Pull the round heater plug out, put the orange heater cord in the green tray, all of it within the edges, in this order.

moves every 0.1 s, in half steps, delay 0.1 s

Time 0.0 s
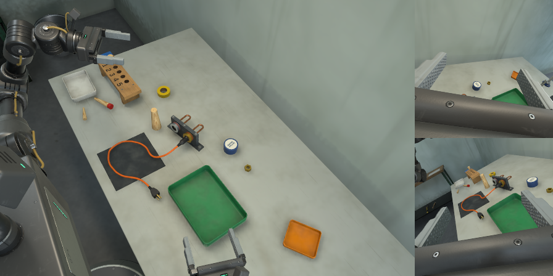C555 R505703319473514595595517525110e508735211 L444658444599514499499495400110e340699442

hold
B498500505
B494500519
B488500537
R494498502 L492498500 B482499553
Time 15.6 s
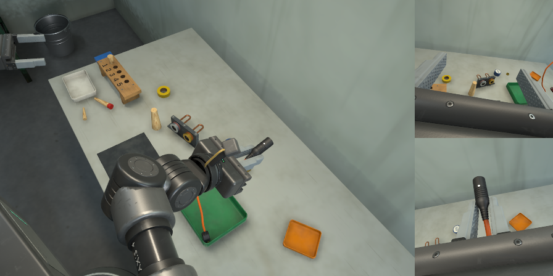C555 R529646340573541554559502419018e501599252 L383658442595514529530495405110e286699408

R525608533496498500500e536532571
R533604533492502498500e532536581
R539602531490504496500e530542587
R541602529490506496500e528546587
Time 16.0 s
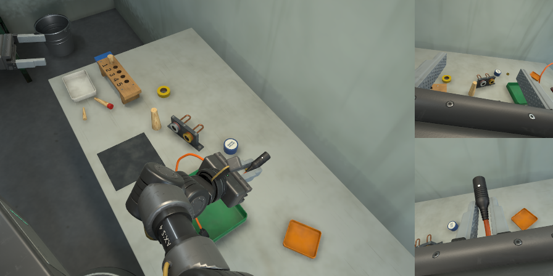C555 R534667347573543553558500419018e507606267 L383659442595514529530495405110e286699408

R541602527488506496500e526552585
R539604525488506498500e524558581
R537606523488506498500
R533608519488506498500
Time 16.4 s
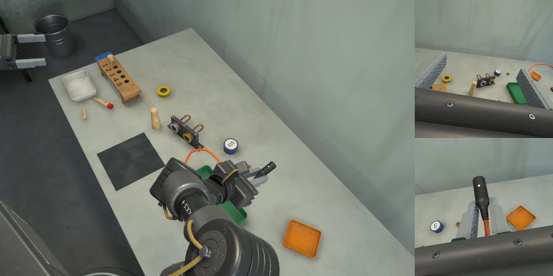C555 R542687352576545546555492417018e512617283 L384659442595514529530495405110e286699408

R528608515488506500500
R520610509488504502500
R512612504488502504500e517570548
R504614496488498504500e515568542
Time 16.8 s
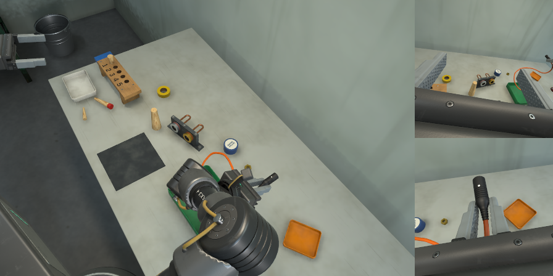C555 R547709355578549539552485416018e517632295 L384659442595514529530495405110e286699408

R496614490490498506500
R486614484490496508500
R477612481490494510500e528582509
R467604475488490510500e532582495
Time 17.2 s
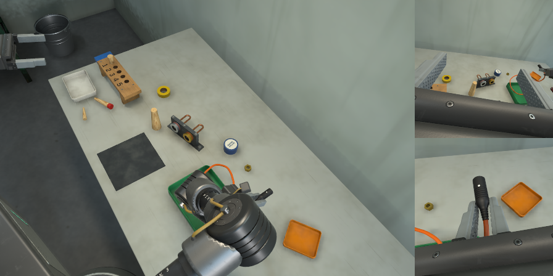C555 R546732353575555537554481418018e520647301 L383659442595514529530495405110e286699408

R455596469486486510500e524572497
R441572468482482509500e506544510
R431542470480480507500e491516522
R423504478478478503500e475484533
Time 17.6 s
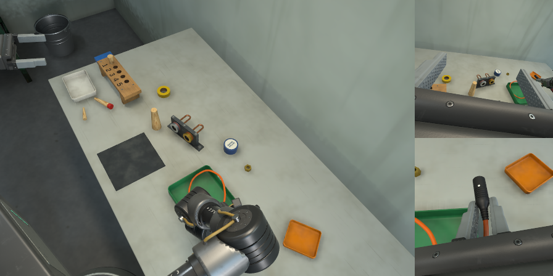C555 R537749347568563538563477426018e522657302 L384658442595514529530495405110e286699408

R424480490480478503500
R436486512486478506500
R453508531496482516500
R481542545507490524500
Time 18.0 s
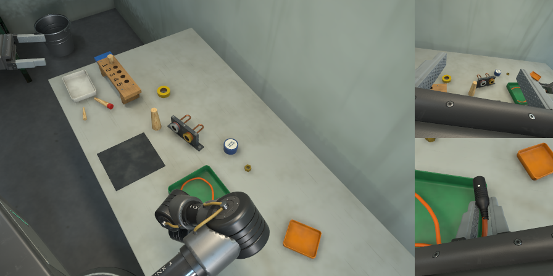C555 R522748347560570540574471439018e520653305 L383659443595514529530495405110e286699408

R505562546513496526500e564582422
R519570541515500524500e562598416
R521564535515502522500e546584427
R519550529515502518500e528556445
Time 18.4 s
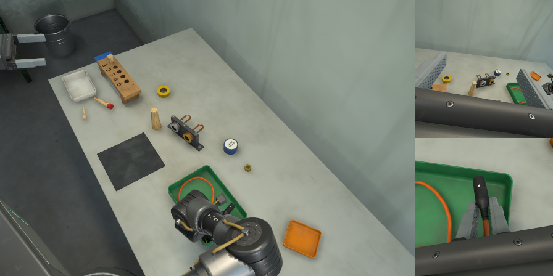C555 R523760355547575546578488439018e530669292 L384659442595514529530495405110e286699408

R515538524512502514500e519538463
R510522514e509524478
R504510506
hold
